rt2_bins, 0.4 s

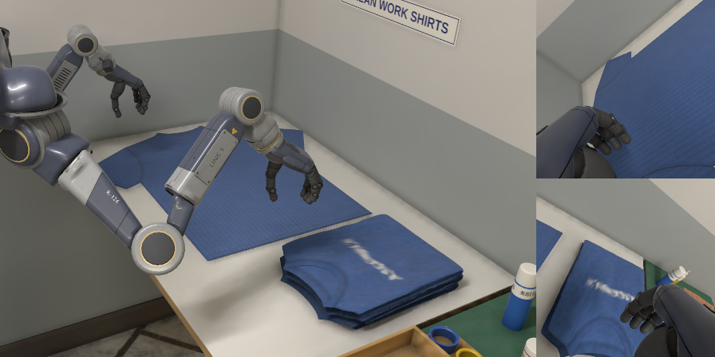R 544 -360 1037, 0 -1 -100, 95 -30 0, 51, tips 15 14 124, 21 80 125, 4 80 125, -12 81 122, -27 83 109. L 453 287 988, 0 0 -100, -100 0 0, 51, tips 15 -14 124, 21 -80 125, 4 -80 125, -12 -81 122, -28 -83 109. Base. Camera -146 -1288 1692, 50 73 -47, 84 -53 7

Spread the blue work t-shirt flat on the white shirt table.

0 113 169 103 128 128 146 118 128 128 128 128 128 128 128 128 128 128 128 128 128 128 128 105 136 112 128 128 128 118 128 128 128 128 128 128 128 128 128 128 128 128 128 128 128 128 128 128
